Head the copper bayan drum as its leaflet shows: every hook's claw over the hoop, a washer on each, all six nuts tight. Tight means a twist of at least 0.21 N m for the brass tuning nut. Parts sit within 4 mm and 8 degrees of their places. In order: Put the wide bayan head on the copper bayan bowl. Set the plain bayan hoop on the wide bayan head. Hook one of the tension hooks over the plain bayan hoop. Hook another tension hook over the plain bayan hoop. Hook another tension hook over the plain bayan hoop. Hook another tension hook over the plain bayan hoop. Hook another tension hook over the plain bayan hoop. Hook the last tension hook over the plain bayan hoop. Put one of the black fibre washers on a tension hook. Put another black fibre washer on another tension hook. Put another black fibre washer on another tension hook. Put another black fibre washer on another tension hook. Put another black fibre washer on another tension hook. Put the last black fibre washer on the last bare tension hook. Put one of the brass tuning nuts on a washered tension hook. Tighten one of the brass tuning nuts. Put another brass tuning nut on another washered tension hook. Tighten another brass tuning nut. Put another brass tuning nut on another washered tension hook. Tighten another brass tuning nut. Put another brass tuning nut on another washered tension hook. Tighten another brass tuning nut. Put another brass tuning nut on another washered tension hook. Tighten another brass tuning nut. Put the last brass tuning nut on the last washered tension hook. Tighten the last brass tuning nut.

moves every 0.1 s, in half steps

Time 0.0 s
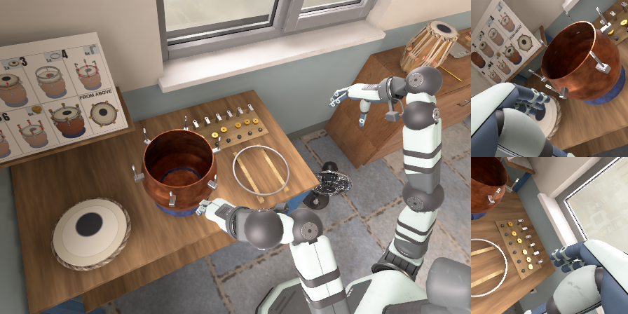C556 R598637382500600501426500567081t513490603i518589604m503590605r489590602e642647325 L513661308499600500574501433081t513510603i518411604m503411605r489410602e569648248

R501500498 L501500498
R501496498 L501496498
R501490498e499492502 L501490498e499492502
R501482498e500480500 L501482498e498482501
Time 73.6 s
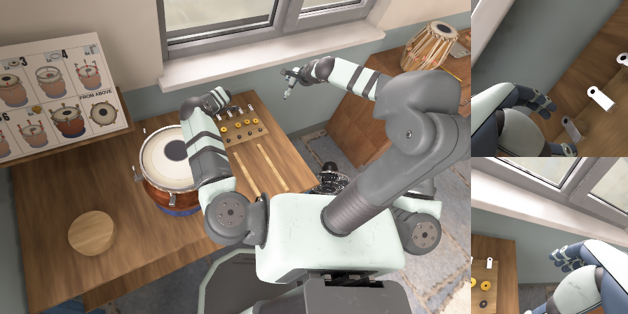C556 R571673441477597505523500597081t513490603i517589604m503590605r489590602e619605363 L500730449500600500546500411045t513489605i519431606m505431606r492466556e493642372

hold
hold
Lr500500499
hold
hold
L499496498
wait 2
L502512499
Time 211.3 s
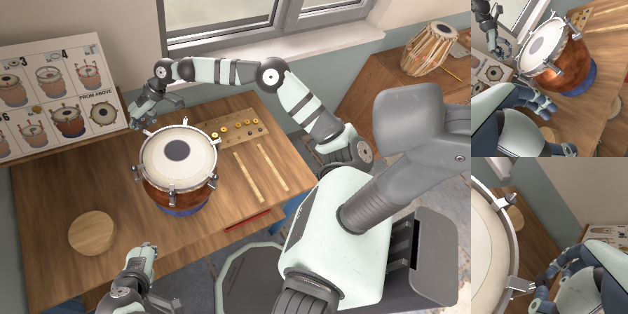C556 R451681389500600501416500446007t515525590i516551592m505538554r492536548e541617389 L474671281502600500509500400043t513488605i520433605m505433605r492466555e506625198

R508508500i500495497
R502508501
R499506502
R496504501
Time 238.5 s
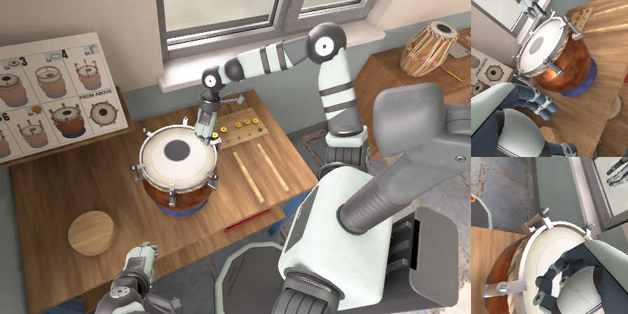C556 R501680381508598517469519407000t515533589i516545591m505537554r492535549e565592390 L474671281502600500509500400043t513488605i520433605m505433605r492466555e506625198

R470506481509510502500
R476518486509508502500
R485530491506506500500
R493530496
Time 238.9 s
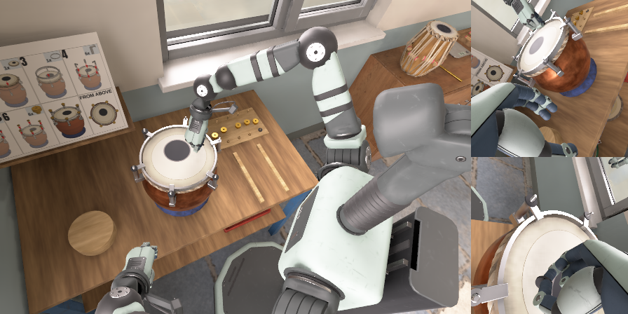C556 R496684377509597522463524410000t515533589i516545591m505537554r492535549e559593386 L474671281502600500509500400043t513488605i520433605m505433605r492466555e506625198

R500522500
R502512501
hold
hold
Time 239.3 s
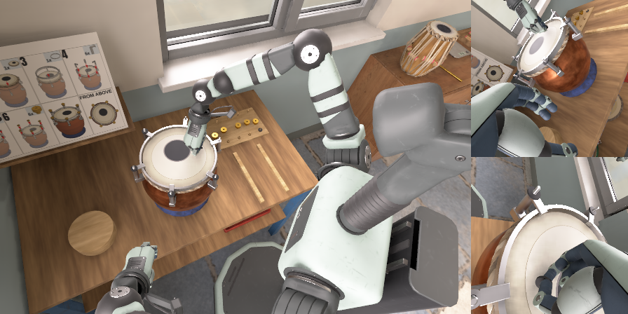C556 R495687377509597522463524410000t515533589i516545591m505537554r492535549e558595386 L474671281502600500509500400043t513488605i520433605m505433605r492466555e506625198

hold
hold
R502502501
R502504501
R504506501
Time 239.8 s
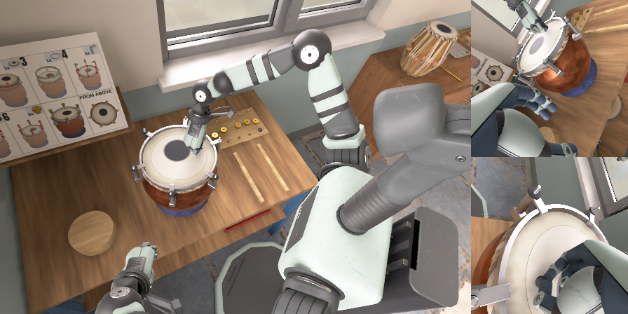C556 R495688377509597522463524410000t515533589i516545591m505537554r492535549e557595386 L474671281502600500509500400043t513488605i520433605m505433605r492466555e506625198

R504504499
R502502499
R502502499
R502498501
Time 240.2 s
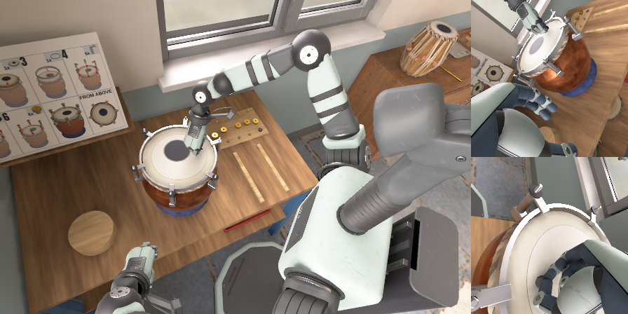C556 R495689377509597522463524410000t515533589i516545591m505537554r492535549e557595386 L474671281502600500509500400043t513488605i520433605m505433605r492466555e506625198

hold
hold
hold
hold
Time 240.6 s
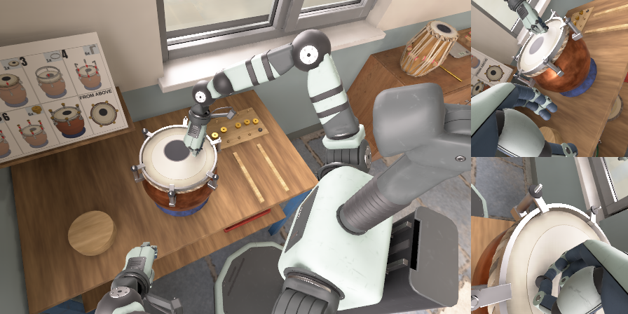C556 R495688377509597522463524410000t515533589i516545591m505537554r492535549e557595386 L474671281502600500509500400043t513488605i520433605m505433605r492466555e506625198

hold
Rt500502499i500498499
Rt500501500i500499500
Rt500499500i500501500
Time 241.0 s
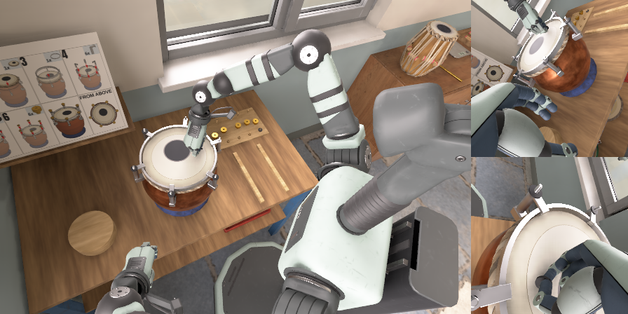C556 R495688377509597522463524410000t515533589i516545592m505537554r492535549e557595386 L474671281502600500509500400043t513488605i520433605m505433605r492466555e506625198

hold
Rt500499500i500501500
Rt500499500i500501500
Rt500496500i499503500
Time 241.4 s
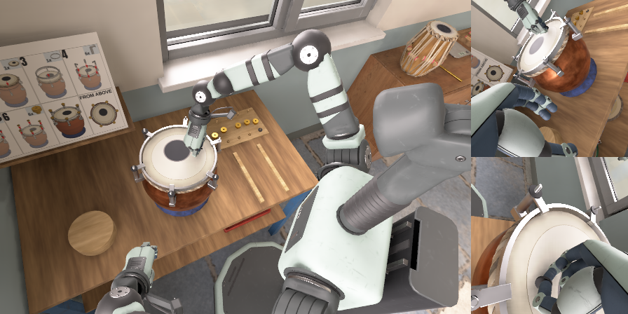C556 R495688377509597522463524410000t515531589i516547592m505537554r492535549e557595386 L474671281502600500509500400043t513488605i520433605m505433605r492466555e506625198

Rt500492501i499508499m500500502r500499502
Rt499489501i498511500m500499505r500499504
Rt499490502i499511500m500499506r500499505
Rt499494501m500500505r500499504
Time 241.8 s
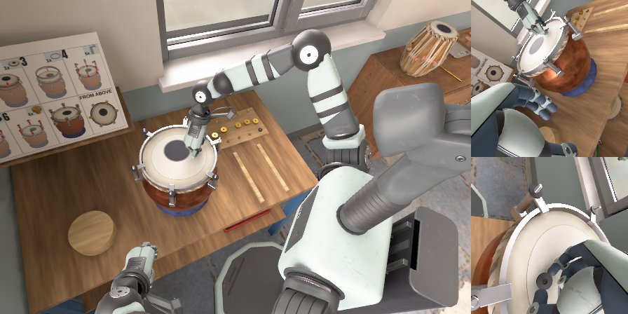C556 R495688377509597522463524410014t514520591i514558592m505536559r492534553e557595386 L474671281502600500509500400043t513488605i520433605m505433605r492466555e506625198

Rm500500503r500500503
Rm500500502
R502498501498500501500
R502494501494500502500
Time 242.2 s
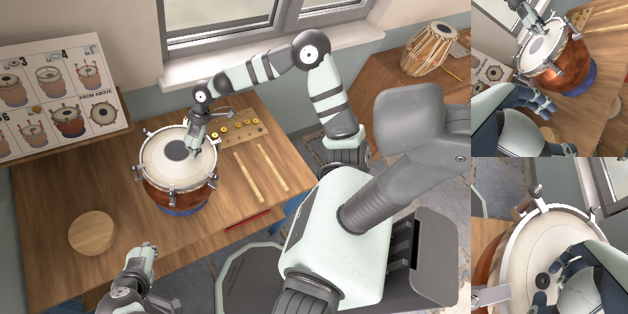C556 R495688377509597521463523410017t513519591i514560591m505536562r492534555e557595387 L474671281502600500509500400043t513488605i520433605m505433605r492466555e506625198

R502492501493500504500
R501492502493500504500
R501494502495500503500
R501494502495500503500
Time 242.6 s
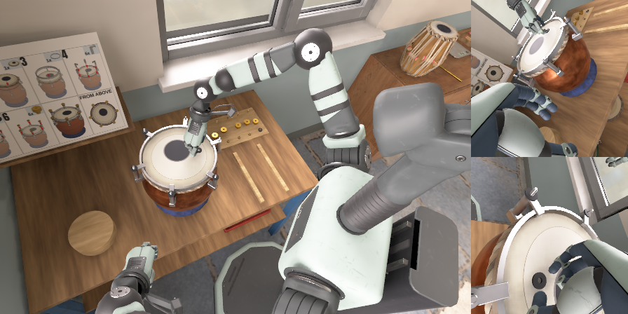C556 R495687377506598517462518409017t513519591i514560591m505536562r492534555e559596389 L474671281502600500509500400043t513488605i520433605m505433605r492466555e506625198

R502492501492500502500
R502492501492500502500
R501492504493500504500
R501492504493500504500
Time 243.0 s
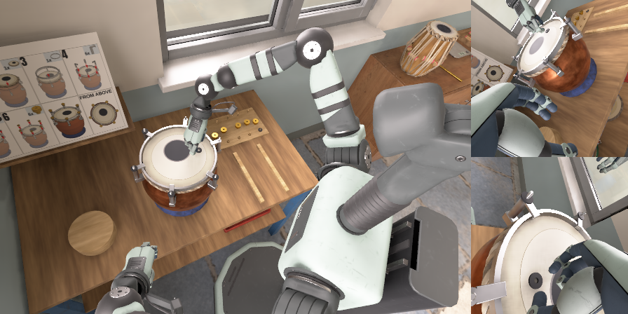C556 R494685378504599511462512408017t513519591i514560591m505536562r492534555e561597392 L474671281502600500509500400043t513488605i520433605m505433605r492466555e506625198

R501494502495500503500
R502494501494500502500
R502492501492500502500
R501492502493500504500
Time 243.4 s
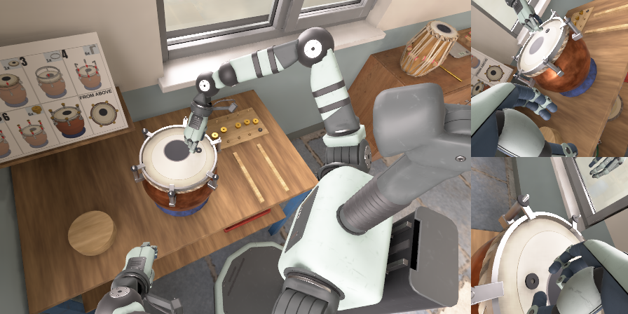C556 R494684378503600506462507408017t513519591i514560591m505536562r492534555e562598394 L474671281502600500509500400043t513488605i520433605m505433605r492466555e506625198

R501494502493500504500
R502494501493500504500
R502494501494500502500
R501494502494500502500
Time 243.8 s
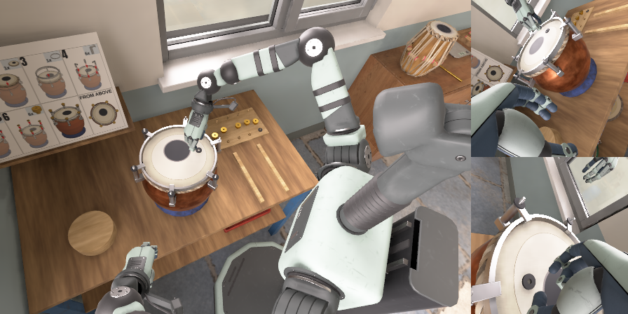C556 R494683378501600501462502408017t513519591i514560591m505536562r492534555e563599397 L474671281502600500509500400043t513488605i520433605m505433605r492466555e506625198

hold
hold
R504498499
hold
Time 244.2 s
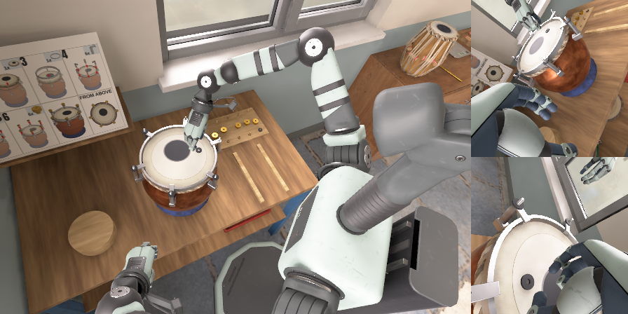C556 R494683378500600500462500408017t513519591i514560591m505536562r492534555e564600398 L474671281502600500509500400043t513488605i520433605m505433605r492466555e506625198

R504500499
R505510495
R507520488
R506522490499500502500
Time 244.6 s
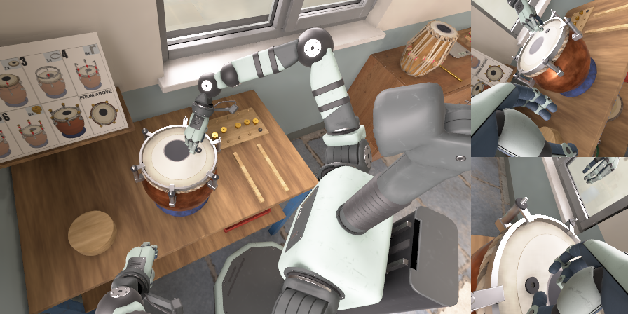C556 R494686376500600500462500408017t513519591i514560591m505536562r492534555e563600397 L474671281502600500509500400043t513488605i520433605m505433605r492466555e506625198

R505518497
hold
hold
R502500499
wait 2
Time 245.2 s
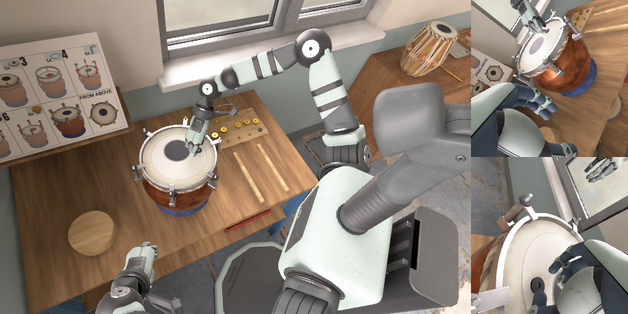C556 R494688376499600500461499408017t513519591i514560591m505536562r492534555e562601398 L474671281502600500509500400043t513488605i520433605m505433605r492466555e506625198

R502500501
R502504501
R502506499
R502506499
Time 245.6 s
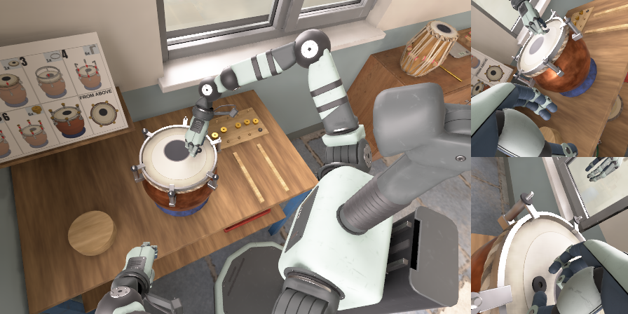C556 R494689376499600500461499408017t513519591i514560591m505536562r492534555e562602398 L474671281502600500509500400043t513488605i520433605m505433605r492466555e506625198

R502504499
R502504501
R504504501
R504504501
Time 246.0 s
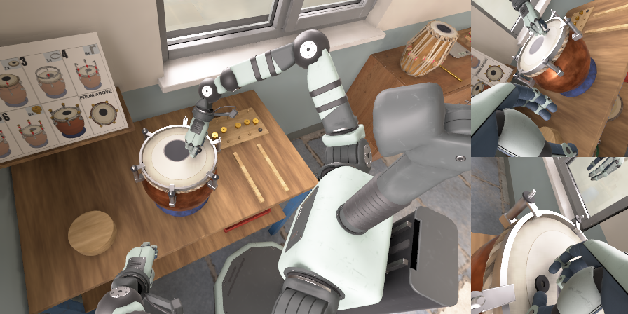C556 R495690376499600500461499408017t513519591i514560591m505536562r492534555e562602398 L474671281502600500509500400043t513488605i520433605m505433605r492466555e506625198

R502504499
hold
R502502499
R502504501
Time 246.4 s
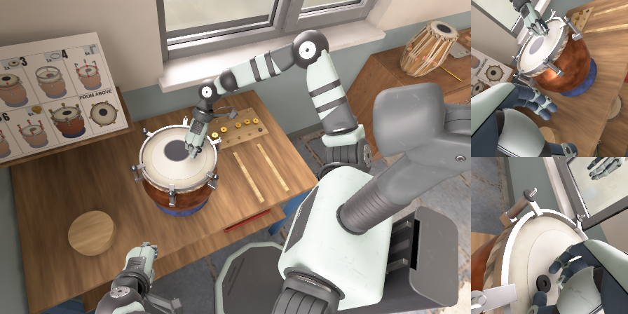C556 R494691376499600500461499408017t513519591i514560591m505536562r492534555e561603398 L474671281502600500509500400043t513488605i520433605m505433605r492466555e506625198

hold
R502498501
hold
hold
R504500499
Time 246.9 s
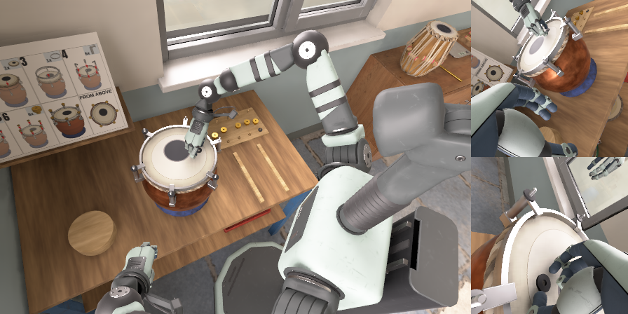C556 R494691376499600500461499408017t513519591i514560591m505536562r492534555e561603398 L474671281502600500509500400043t513488605i520433605m505433605r492466555e506625198

hold
hold
Rt501502500i500498501
Rt501505500i500495501
Ri500495500
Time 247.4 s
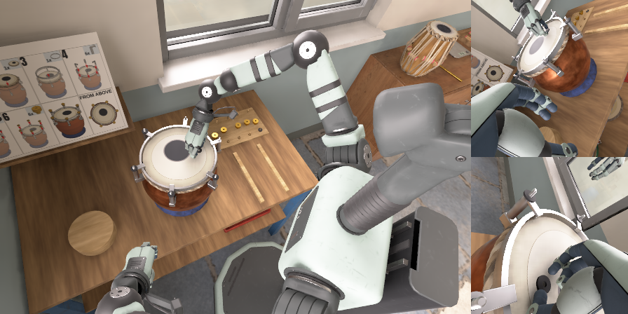C556 R494690376499600500462499408013t514522591i514557592m505536562r492534555e561602398 L474671281502600500509500400043t513488605i520433605m505433605r492466555e506625198

Ri500495500
R502502501i501495500
Rt500501500i501495500
Rt500502500i501495500
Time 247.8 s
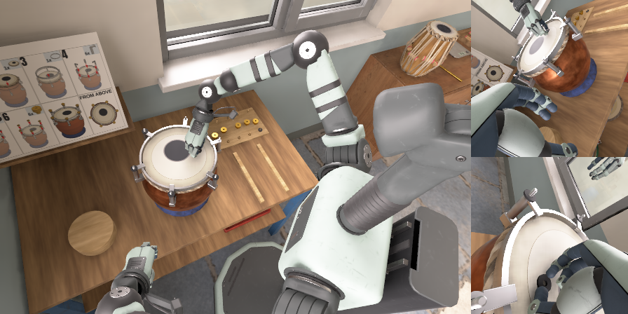C556 R494691376499600500461499408008t515524591i515552592m505536562r492534555e561603398 L474671281502600500509500400043t513488605i520433605m505433605r492466555e506625198

Rt500499500i499500500
Rt500501499i500498499m500500499
Rt500503498i500497498m500500497r500500497
hold
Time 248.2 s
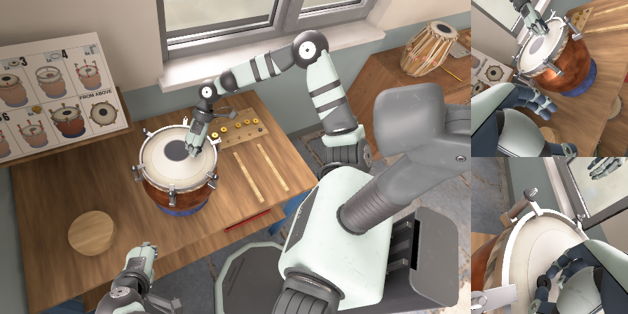C556 R494691376499600500461499408007t514525590i515552591m506536560r492534553e561603398 L474671281502600500509500400043t513488605i520433605m505433605r492466555e506625198

Rt501504499i501496499m500500497
Rm500500497r500500498
Rr500500498
Rt500503499m500500497r500500498
hold
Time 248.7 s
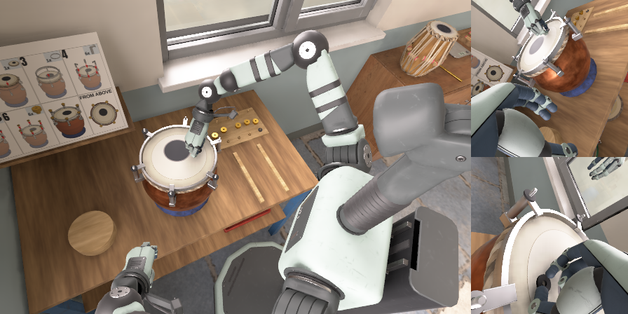C556 R494691376499600500461499408007t515525590i515551592m506537556r492534550e561603398 L474671281502600500509500400043t513488605i520433605m505433605r492466555e506625198

Rm500500498r500501498
hold
R504498501
R504492501
R502486501
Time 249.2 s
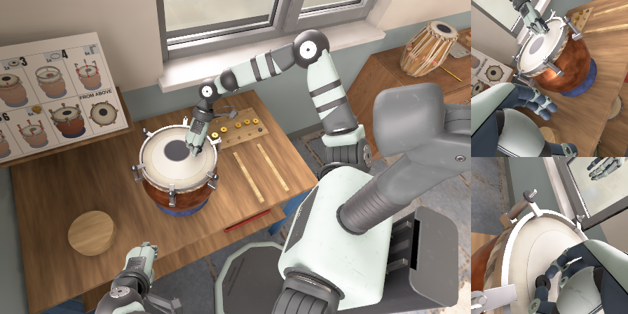C556 R495690376500600500461500408007t515525591i515551592m506537555r492535549e562602398 L474671281502600500509500400043t513488605i520433605m505433605r492466555e506625198

R502482499
R502480499
R502482499t500504498i500495498m500501499
R502488499
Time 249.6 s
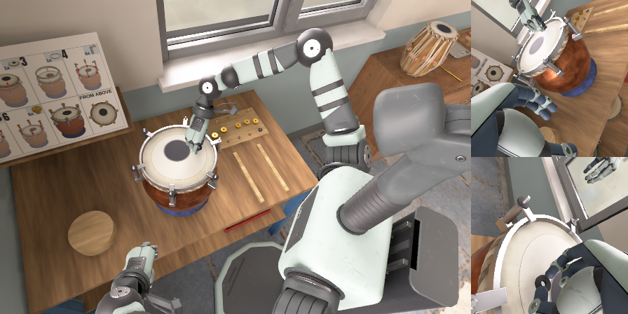C556 R494686376499600500461499408007t515525591i515551592m506537554r492535549e563601398 L474671281502600500509500400043t513488605i520433605m505433605r492466555e506625198

hold
hold
R502498501
R502488501
R505474503
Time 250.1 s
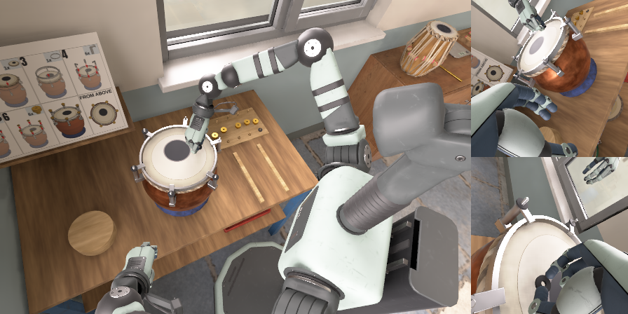C556 R494685376499600500461499408007t515525591i515551592m506537554r492535549e563600398 L474671281502600500509500400043t513488605i520433605m505433605r492466555e506625198

R516462506500498500500
R528458513502496499500
R542468526502494499500
R552486532499492498500
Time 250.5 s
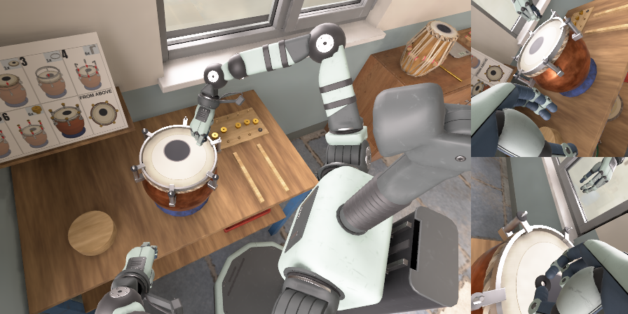C556 R499677379499600501464500407007t515525591i515551592m506537554r492535549e570596397 L474671281502600500509500400043t513488605i520433605m505433605r492467555e506625198

R552498532499492498500
R544504526500492500500
R529508517500494500500
R519512510
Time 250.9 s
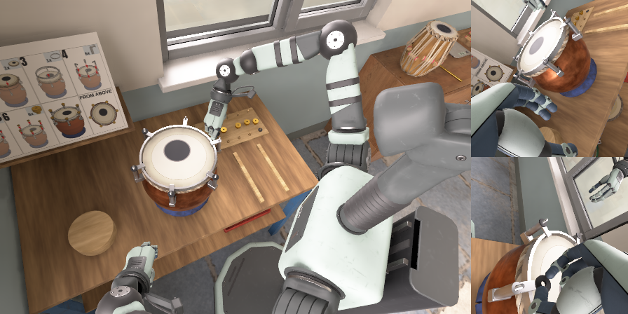C556 R508678385500600500469500405007t515525591i515551592m506537554r492535549e575595399 L474671281502600500509500400043t513488605i520433605m505433605r492466555e506625198

R509510504
hold
hold
hold
R504498501499500498500
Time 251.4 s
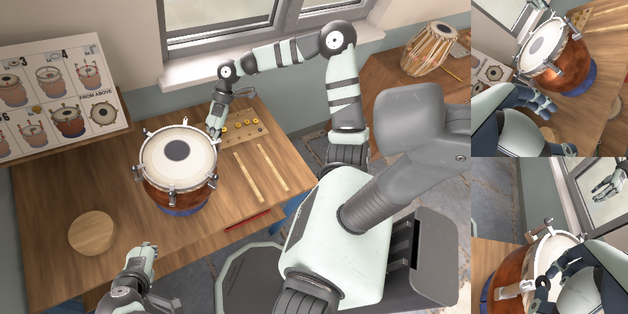C556 R509679385500600500469500405007t515525591i515551592m506537554r492535549e575595399 L474671281502600500509500400043t513488605i520433605m505433605r492466555e506625198

R507500502498500494500
R509502504498500492500
R511504503498500492500
R511506503498500492500
